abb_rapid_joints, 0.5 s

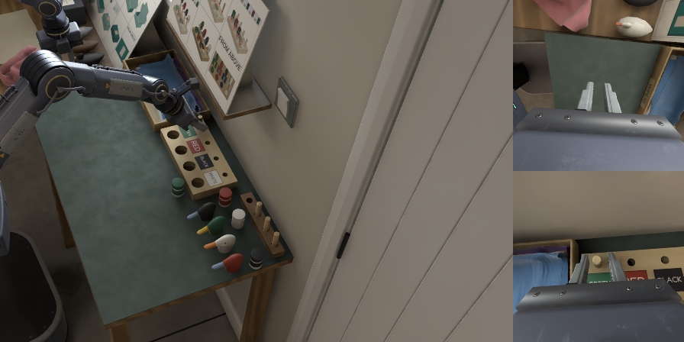R joints -26 61 -28 69 -19 19 33, 731 -114 51, 64 -6 -77, -9 -100 0, 33. L joints -6 22 6 102 -27 58 -70, 459 181 130, 9 -1 -100, 99 -9 9, 18. Torso joints 445. Base. Camera 93 -1202 1362, 40 50 -76, 85 -52 11
T_ROB_R: MoveAbsJ [-26.0,61.2,-28.2,68.9,-19.2,19.5,33.4], vmax, fine, tool0;
T_ROB_R: g_MoveTo 33.1;
T_ROB_L: MoveAbsJ [-6.1,21.6,5.9,102.2,-26.6,58.0,-70.1], vmax, fine, tool0;
T_ROB_L: g_MoveTo 17.9;
Set_torso [445.1];
Set_base [0.0,0.0,0.0];

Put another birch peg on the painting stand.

T_ROB_R: MoveAbsJ [-26.7,60.2,-28.5,70.1,-19.3,19.3,33.6], vmax, fine, tool0;
T_ROB_R: g_MoveTo 34.2;
T_ROB_L: MoveAbsJ [-6.1,21.4,5.9,102.4,-26.7,57.9,-70.0], vmax, fine, tool0;
Set_base [0.0,0.1,0.0];
